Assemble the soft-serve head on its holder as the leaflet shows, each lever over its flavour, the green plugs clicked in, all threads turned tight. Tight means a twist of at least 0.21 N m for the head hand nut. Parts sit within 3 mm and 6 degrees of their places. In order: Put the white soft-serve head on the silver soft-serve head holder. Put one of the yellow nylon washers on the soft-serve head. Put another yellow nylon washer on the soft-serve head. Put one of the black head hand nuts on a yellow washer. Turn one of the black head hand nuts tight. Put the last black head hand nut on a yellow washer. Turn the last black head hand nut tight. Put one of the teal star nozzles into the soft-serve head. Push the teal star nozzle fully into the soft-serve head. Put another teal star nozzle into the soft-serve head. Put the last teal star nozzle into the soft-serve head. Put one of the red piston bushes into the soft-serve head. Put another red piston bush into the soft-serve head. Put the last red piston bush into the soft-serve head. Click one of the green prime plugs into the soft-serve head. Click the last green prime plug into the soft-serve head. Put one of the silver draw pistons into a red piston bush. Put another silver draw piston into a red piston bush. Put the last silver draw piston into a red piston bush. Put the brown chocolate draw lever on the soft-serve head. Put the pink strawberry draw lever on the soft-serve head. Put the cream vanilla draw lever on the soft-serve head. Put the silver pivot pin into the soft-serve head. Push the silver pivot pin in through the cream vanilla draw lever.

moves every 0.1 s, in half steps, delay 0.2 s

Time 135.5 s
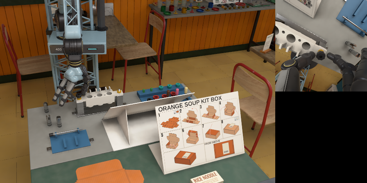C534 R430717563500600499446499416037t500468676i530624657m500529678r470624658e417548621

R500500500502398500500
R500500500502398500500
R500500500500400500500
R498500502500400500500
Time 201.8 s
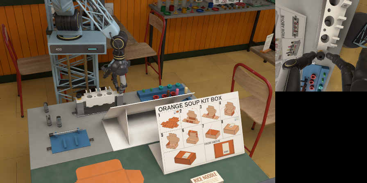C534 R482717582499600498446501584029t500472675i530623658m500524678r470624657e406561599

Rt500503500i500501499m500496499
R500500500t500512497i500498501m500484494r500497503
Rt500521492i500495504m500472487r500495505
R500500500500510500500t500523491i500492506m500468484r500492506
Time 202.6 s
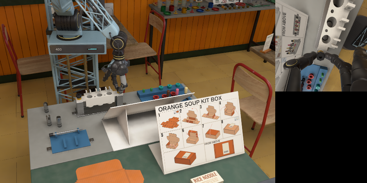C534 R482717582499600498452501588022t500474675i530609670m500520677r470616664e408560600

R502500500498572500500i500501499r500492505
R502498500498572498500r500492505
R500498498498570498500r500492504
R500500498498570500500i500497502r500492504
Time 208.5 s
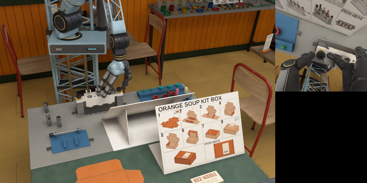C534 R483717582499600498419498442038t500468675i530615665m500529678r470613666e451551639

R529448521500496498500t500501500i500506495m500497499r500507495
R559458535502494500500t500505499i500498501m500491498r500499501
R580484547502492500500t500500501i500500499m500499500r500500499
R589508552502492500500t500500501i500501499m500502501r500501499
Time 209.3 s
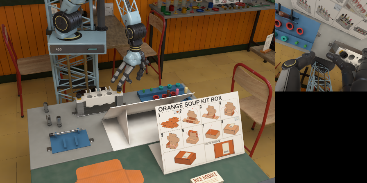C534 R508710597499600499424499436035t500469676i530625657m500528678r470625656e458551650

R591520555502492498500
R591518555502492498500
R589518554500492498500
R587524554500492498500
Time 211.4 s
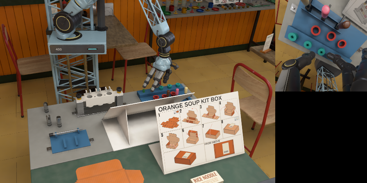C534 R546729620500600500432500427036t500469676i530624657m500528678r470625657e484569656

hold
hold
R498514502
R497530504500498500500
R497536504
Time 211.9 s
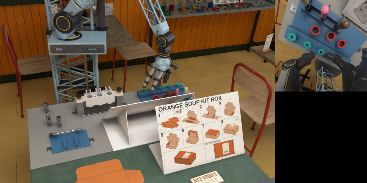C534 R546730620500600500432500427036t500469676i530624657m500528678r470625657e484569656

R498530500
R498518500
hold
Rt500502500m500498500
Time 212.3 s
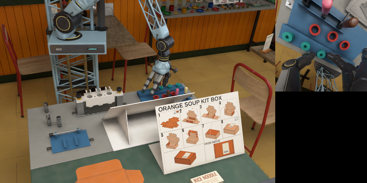C534 R545737620500600500432500426036t500469676i530624657m500528678r470625657e487573655

Rt500506500m500495500
hold
Rt500506500m500495500
Rt500506500m500495500
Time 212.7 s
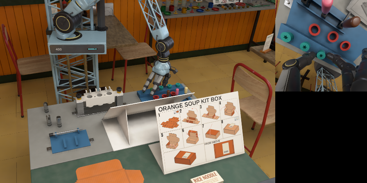C534 R545737621500600500432500426029t500472676i530624657m500525678r470625657e487573655

Rt500506500m500495500
Rt500503499m500497499r500499501
Rt500505498i500495504m500492497r500495504
Rt500507496i500493506m500488495r500493506
Rt500507497i500492506r500493506
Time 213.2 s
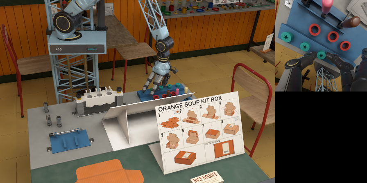C534 R545737621500600500432500426025t500475676i530624658m500523678r470624658e487572654

R498498500t500508497i500492506m500488496r500492506
R498476500t500507498i500492506m500490497r500492506
R492452497i500492505m500491497r500492506
R472430486500504500500t500504499i500492505m500494499r500492505
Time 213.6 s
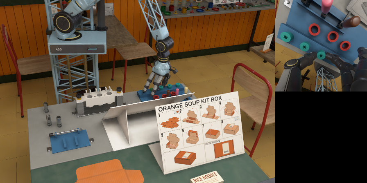C534 R545735620500600500432500426023t500475675i530614665m500522677r470614666e486571655

R448422472500508500500i500492505m500495499
R431422463502510500500i500495503m500494498r500498501
R425428462502512502500t500505499i500497502m500492498r500497501
R419436459500512502500t500506499i500497502m500491497r500496502
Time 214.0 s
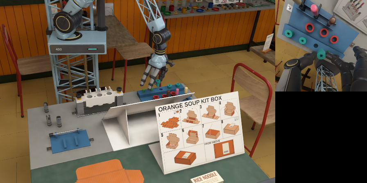C534 R536719615501600500429501430024t500475675i530605671m500523678r470606671e474560656

R416442457500512502500i500495503m500490497r500494503
R410450454500514502500t500507498i500494503m500489496r500493504
R408462451500514502500t500508498i500494503m500487496r500493503
R406474451500514502500
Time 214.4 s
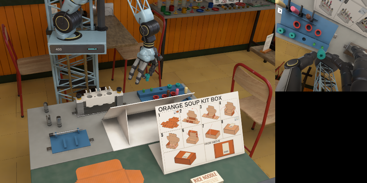C534 R517707606500600500422500437024t500476676i530600674m500522678r470601673e459550656

R403482449500514502500t500507498i500497501m500490497r500497501
R401490448499516504500t500506498i500498501m500491497
R403496449499516504500m500489497r500499501
R403502449500514502500m500491497
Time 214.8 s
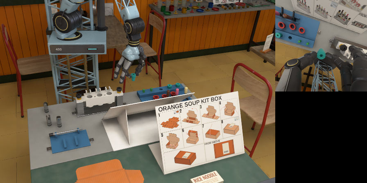C534 R497702595500600500416500446023t500476676i530595676m500522678r470596675e448545653

R401504448500514502500t500505498m500492497
R401506448500516502500t500503499i500504498m500494498r500504498
R404508451499516504500t500504499i500507496r500507496
R404512451499514504500t500503499i500508496r500508496
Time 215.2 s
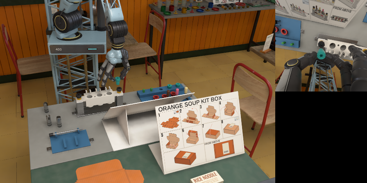C534 R475703583499600500410499456024t500476676i530596676m500523678r470595676e441544648

R412518456498512502500t500504499i500506497r500507497
R438536468498508502500i500505498r500505498
R468550483500506502500i500503498
R491552493t500505499i500500499m500492498r500499500
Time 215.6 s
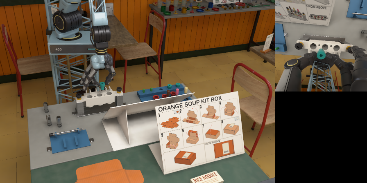C534 R457708574498600500407498464024t500475676i530604672m500523678r470605671e438545640

R498542500t500506498i500497502m500491497r500498501
R498524502t500507498i500494503m500490497r500496502
R500510502t500506498i500493504m500491497r500494503
R500504500t500503499i500497501m500494498r500497502
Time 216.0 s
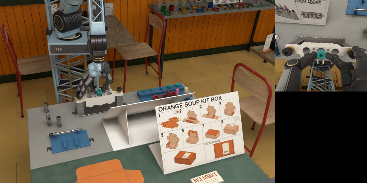C534 R456717573497600500406497465024t500476676i530603672m500523678r470603672e442549634

Ri500503498r500501499
Ri500506497r500505497
Rt500504499i500506497r500505497
hold
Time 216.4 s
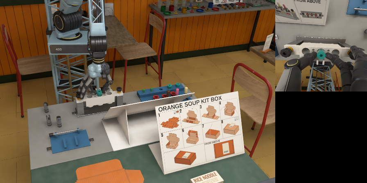C534 R456717573497600500406497465024t500475676i530602672m500523678r470602673e443549633

hold
Ri500502499r500502499
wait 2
R500500502
R500502502
R500504502
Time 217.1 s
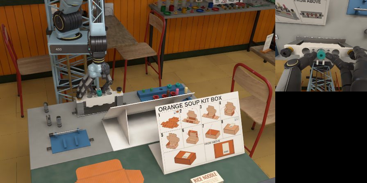C534 R456717573497600500406497465024t500475676i530607670m500523678r470607670e443549633

R500508502
R500510502
R500512500498500498500
R500500500500500500500m500493498
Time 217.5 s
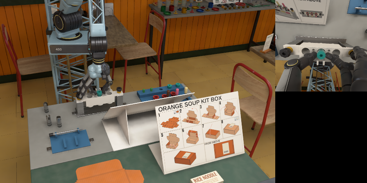C534 R456719574497600500406498465024t500476676i530607670m500523678r470607670e443550632

R498498498i500499501m500492497r500499501
Ri500498501r500498501
Ri500497501m500492498r500497501
R498500500m500493498
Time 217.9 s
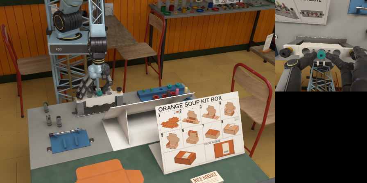C534 R456719574498600500406498465024t500475676i530606671m500523678r470606671e443550632

hold
R500500500498500500500m500495499
Rt500501500m500498500
Rt500499500m500501500
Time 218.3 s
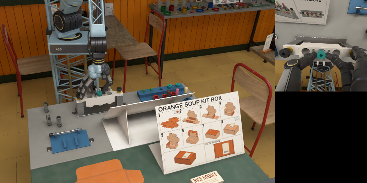C534 R456719574498600499406498465024t500475676i530604671m500523678r470604671e443550633

hold
Rt500498500
Rt500498500m500501500
Rt500496500m500503500
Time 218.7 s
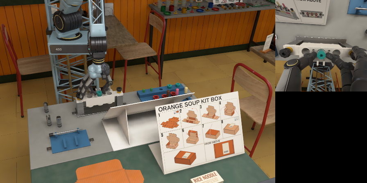C534 R456719574498600499406498465027t500474676i530604671m500524678r470604671e443550633

Rt500495500m500504500
Rt500495500m500502500
Rt500496500
Rt500497500
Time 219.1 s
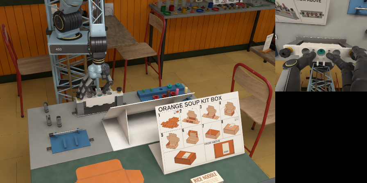C534 R456719574498600499406498465034t500470676i530604671m500527678r470604671e443550633

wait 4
Rt500501500
hold
hold
Rt500501500
Rt500502500
R498490500
R500468500500502500500
R502454498502510502500t500497500i500509495m500503500r500509495
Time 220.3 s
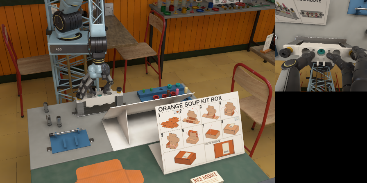C534 R456718574498600499406497465035t500469676i530604671m500527678r470604671e443549633

R509458495503522505500t500493500i500515491m500507500r500515491
R513472492505530507500t500490500i500516489m500510500r500516489
R516486490505534509500t500489500i500511491m500511500r500511491
R514496490505536509500t500488500i500507494m500512500r500507494
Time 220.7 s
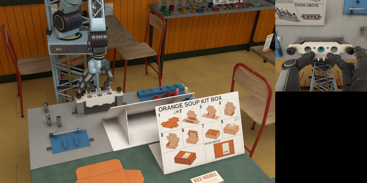C534 R457710573496600501403496476042t500466676i530615665m500532678r470615665e443547639

R514502488505534509500t500488500m500512500
R514506488502534510500t500489500m500511500r500503498
R514508490502534510500i500501499
R514510490502534510500
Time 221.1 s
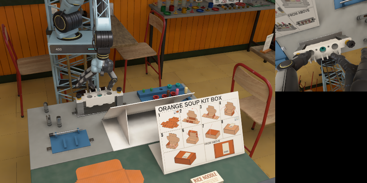C534 R460709571490599506401490502069t500453676i530624658m500546678r470624658e452551639

R514510490500534510500
R514512490500534510500
R514514490500532510500
R512520488500532512500
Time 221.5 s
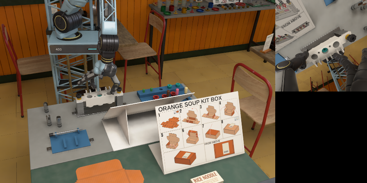C534 R463711569484598510406482528079t500448676i530624657m500551678r470625657e461557638

R514526490500532512500
R511530492498528510500
R507532495499518506500
R503528496500508502500
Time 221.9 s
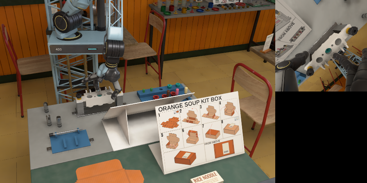C534 R466716567479597514417474550080t500448676i530624657m500551678r470625657e471565636

R500516498
R500508500500500500500
hold
hold
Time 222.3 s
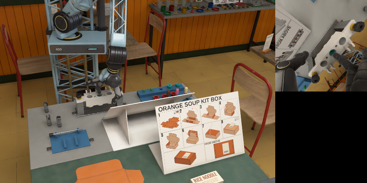C534 R467721566478596515421473555080t500448676i530624657m500551678r470625657e474569633

hold
hold
hold
hold
R502502502
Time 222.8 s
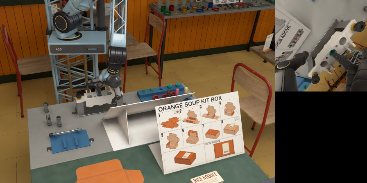C534 R467721566478596515421473555080t500448676i530624657m500551678r470625657e474569634

R502504502
R502508502
R500510500
R498512500
R498512500
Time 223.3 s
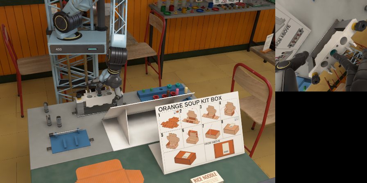C534 R467722567478596515421473555080t500448676i530624657m500551678r470625657e475569633

R500512500
R500510500
R500510500
R498510500
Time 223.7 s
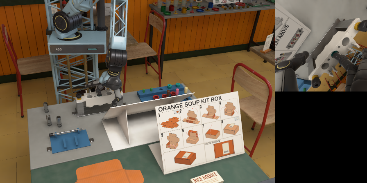C534 R467725566478596515421473555080t500448676i530624657m500551678r470625657e476571632

R498498500m500498500
hold
hold
hold
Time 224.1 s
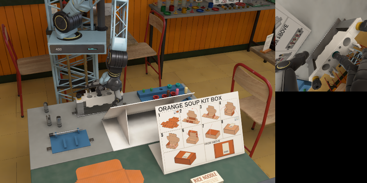C534 R467725566477596516421472554080t500448676i530624657m500551678r470625657e476571632

hold
hold
R502502500
hold
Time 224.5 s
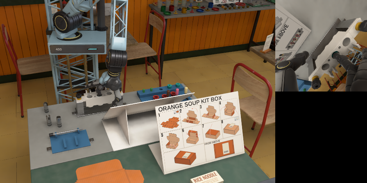C534 R467725566478596515421473555080t500448676i530624657m500551678r470625657e476571632

R502502502
hold
R501502504
R501500504
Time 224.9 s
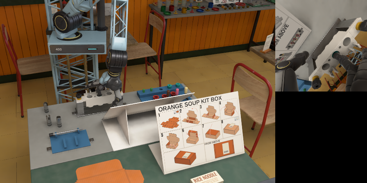C534 R467725567477596515421473554080t500448676i530624657m500551678r470625657e476571632

R501500506
R501502506
hold
hold
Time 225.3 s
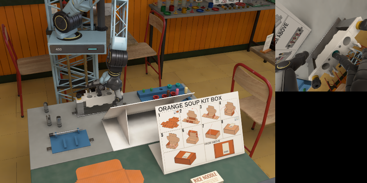C534 R468725567477596515421473554079t500448676i530624657m500550678r470625657e476571632

hold
R497500504
R496498501
hold
R498500498m500502501
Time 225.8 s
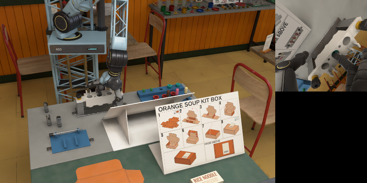C534 R467725567477596515420473554078t500448676i530624657m500548678r470625657e476571632

R500504498m500503501
hold
Rm500502500
R497504504m500502500
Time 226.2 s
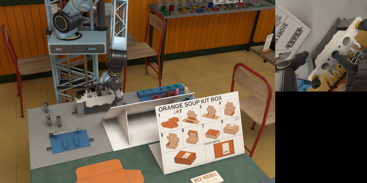C534 R467725567477596516421473554079t500448676i530624657m500550678r470625657e476571632

R497504506
hold
R499504508m500503501
Rm500504501
R499504508
hold
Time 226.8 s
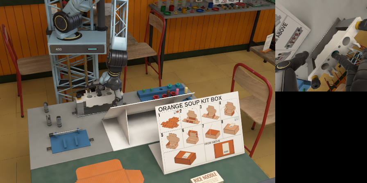C534 R467725567477596516421472554077t500448676i530624657m500548678r470625657e476571632

Rm500506501
Rm500507501
hold
Rm500508501
hold
R501502504m500509501
R504502503
R502502500m500509500
R498504502
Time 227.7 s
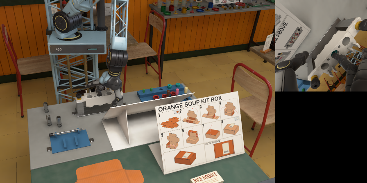C534 R467725567477596515420472554078t500448676i530624657m500549679r470625657e476571633

R496504501
R496506501
R497506504
R499504506
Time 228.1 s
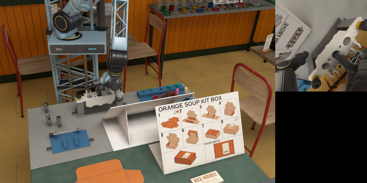C534 R468725567477596515421472554080t500448676i530624657m500551678r470625657e476571632

R501504506
R501504508m500505500
R503504509
R503504509
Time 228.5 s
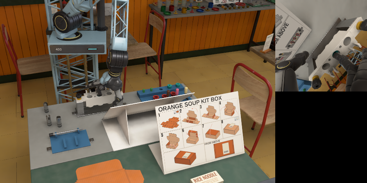C534 R468725567477596515420472554081t500448676i530624657m500552678r470625657e476571632

R503504509
Rm500504501
Rm500503501
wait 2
R493486507t500503500m500498500
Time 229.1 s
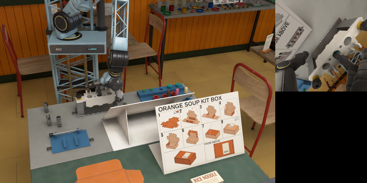C534 R468725567477596515420472553081t500448676i530624657m500552678r470625657e476571632

R485472508t500507500m500493500
R476466512t500510500m500491500
R476474514t500512500m500489500
R484486512500502500500t500512500m500488500
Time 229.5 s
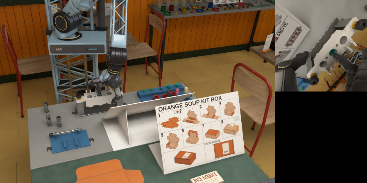C534 R465721569478596515420473554070t500453676i530624657m500546678r470625657e473567635

R493492505t500511500m500489500
R496496501t500502499i500500501m500496499
Rt500506498i500495504m500492498r500497502
Rt500503500i500499500m500498500r500500499
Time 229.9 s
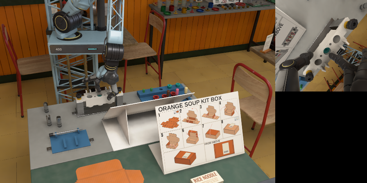C534 R463718570478596515421473555046t500464676i530625657m500533678r470625657e471565636

Rt500501500r500501499
Rt500504500i500503497m500496500r500499501
Rt500499500i500506495m500501500r500501499
Rt500503500i500505495m500496500r500499501
